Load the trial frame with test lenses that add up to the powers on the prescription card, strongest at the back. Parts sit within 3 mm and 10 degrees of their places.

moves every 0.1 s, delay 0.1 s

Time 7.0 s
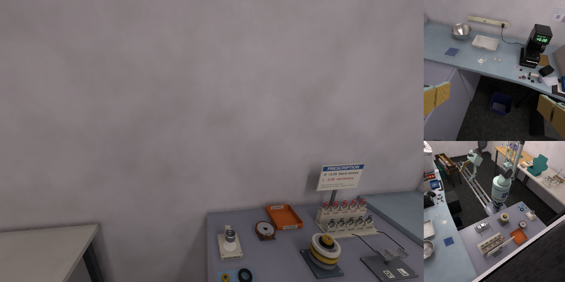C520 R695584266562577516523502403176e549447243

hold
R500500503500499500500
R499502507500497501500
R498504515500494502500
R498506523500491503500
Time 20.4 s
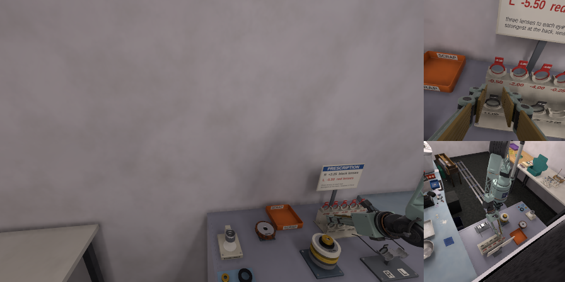C520 R658663414491564576599500512034e639497324

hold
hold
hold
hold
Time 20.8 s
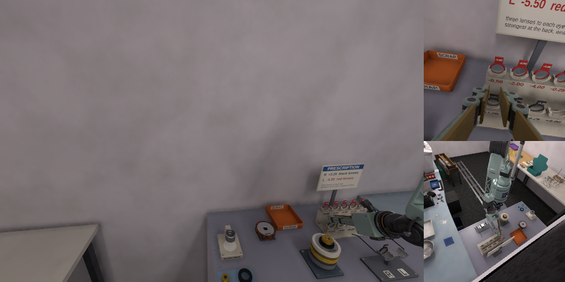C520 R658663414491565576599500512018e639497324

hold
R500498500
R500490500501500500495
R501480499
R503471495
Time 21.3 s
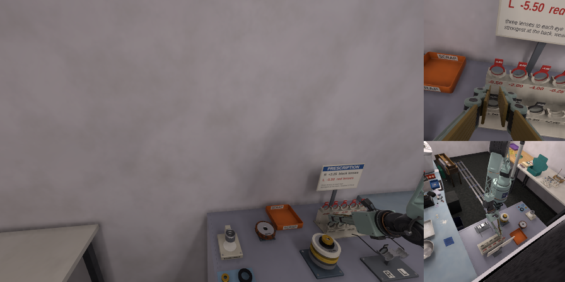C520 R658661414491564576599500511018e638496323

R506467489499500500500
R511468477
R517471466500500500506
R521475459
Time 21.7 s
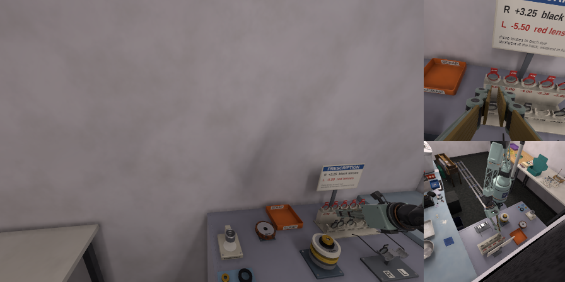C520 R661648407492565576599500511013e633486314

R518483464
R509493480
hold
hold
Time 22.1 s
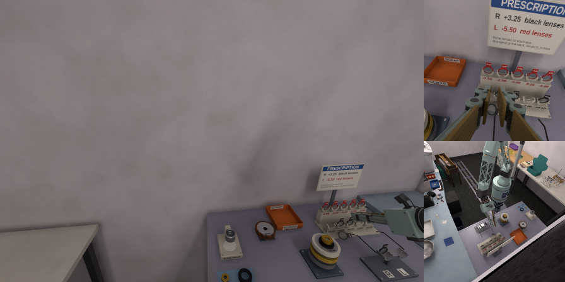C520 R667642395492564576599500511015e634481301

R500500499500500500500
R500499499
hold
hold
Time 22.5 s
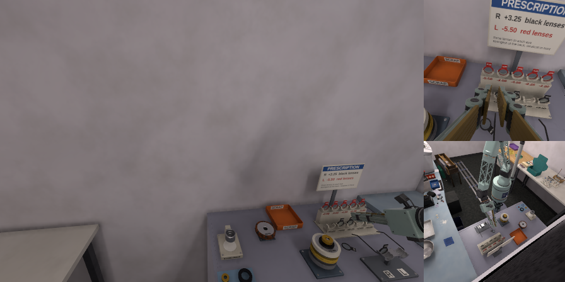C520 R667642395492564576599500511015e634481302

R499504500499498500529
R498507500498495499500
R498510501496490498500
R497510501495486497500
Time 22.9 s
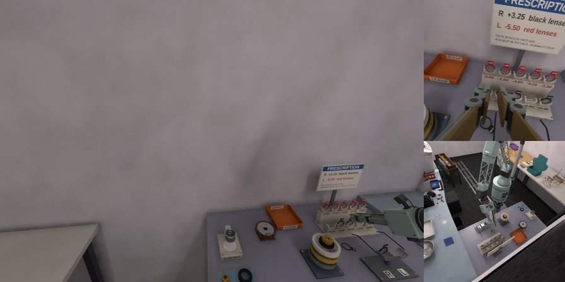C520 R666644395489565575599499516021e635482302

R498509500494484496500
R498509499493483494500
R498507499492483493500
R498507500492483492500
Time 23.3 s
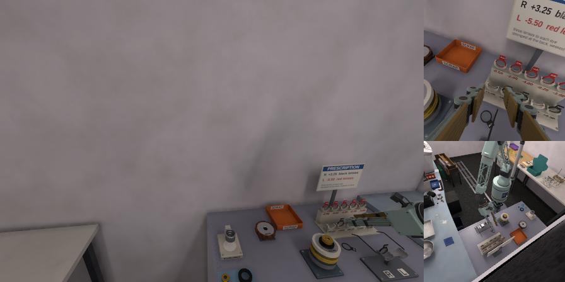C520 R665648395477573565592495538044e637484305

R499506501492483492500
R498506501492483491500
R499505500491484491500
R498505500491485490500
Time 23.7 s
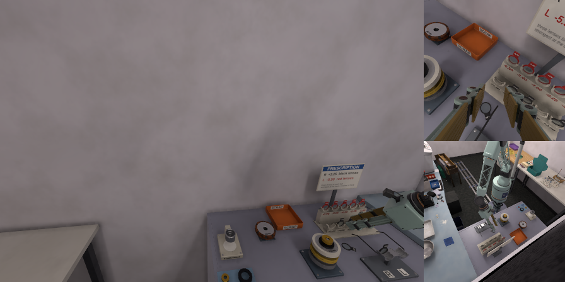C520 R665650395472582550579490560044e635485309

R499505500491485490500
R499506500491484490500
R499506500491485489500
R499506500491485489500
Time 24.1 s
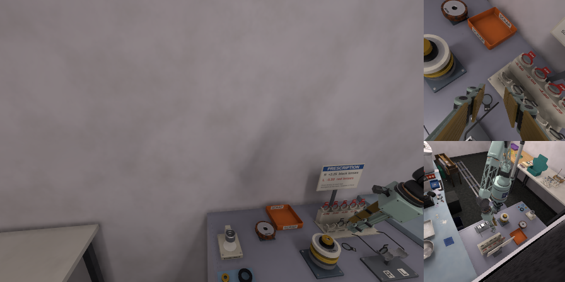C520 R665652395474591533562489577044e631485314

R498505500491485489500
R499506500491485489500
R498506500491485489500
R498506500491485488500
